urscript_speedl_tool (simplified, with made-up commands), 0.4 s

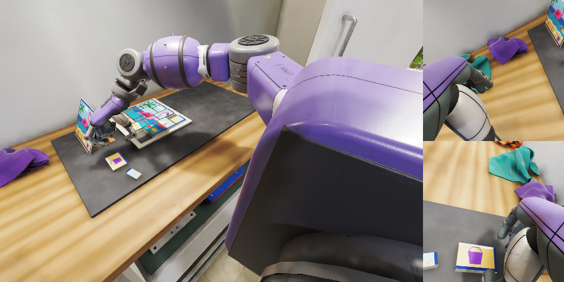R -272 336 385, 4 99 -15, -92 -2 -39, 31, tips 16 15 107, 16 78 108, 7 43 74, -10 40 66. L -305 198 122, 0 100 0, 87 0 -49, 96, tips 15 12 123, 21 -106 124, 4 -106 125, -13 -107 122. Base. Head -61 40. Camera 404, 0 64 77, 100 0 0

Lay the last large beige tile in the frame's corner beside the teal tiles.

right: speedl(in_tool([0.015, 0.027, 0.078, 0.10, 0.02, -0.74]), a=5)
right: rq_move(174)
right: set_thumb([0.000, 0.000, 0.000])
right: set_index([0.000, 0.000, 0.000])
right: set_middle([0.000, 0.000, 0.000])
right: set_ring([0.000, 0.000, 0.000])
left: speedl(in_tool([0.000, 0.000, 0.000, 0.00, 0.00, 0.00]), a=5)
left: rq_move(0)
left: set_thumb([0.000, 0.000, 0.000])
left: set_index([0.000, 0.000, 0.000])
left: set_middle([0.000, 0.000, 0.000])
left: set_ring([0.000, 0.000, 0.000])
set_base([0.000, 0.000, 0.000])
set_head([0.00, 0.00])
